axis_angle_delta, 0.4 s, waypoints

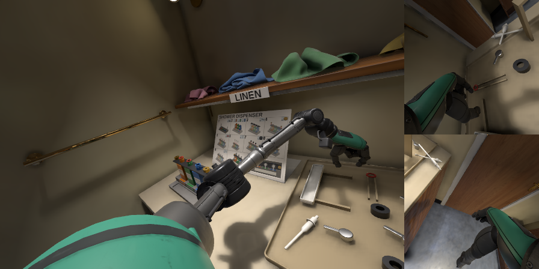R 448 -217 94, 0 0 -100, 100 1 0, 96, tips 15 -12 123, 21 106 124, 4 106 125, -13 107 122, -28 104 102. L 736 345 76, 19 16 -97, -69 72 -2, 23, tips 15 -21 124, 15 -73 126, 6 -44 74, -10 -40 66, -21 -39 59. Base. Head 67 9. Camera 176 86 439, 32 91 -27, 88 -39 -27

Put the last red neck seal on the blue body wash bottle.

right position: 0.0 0.0 0.0; rotation: 0.97 0.20 0.14 0.1
left position: 6.0 -3.3 -2.4; rotation: 0.48 -0.78 0.40 0.7; gripper: 2.2; thumb: 0.0 0.0 0.0; index: 0.0 0.0 0.0; middle: 0.0 0.0 0.0; ring: 0.0 0.0 0.0; little: -0.1 0.0 0.0
base: 0.0 0.0 0.0
head: -0.1 0.0
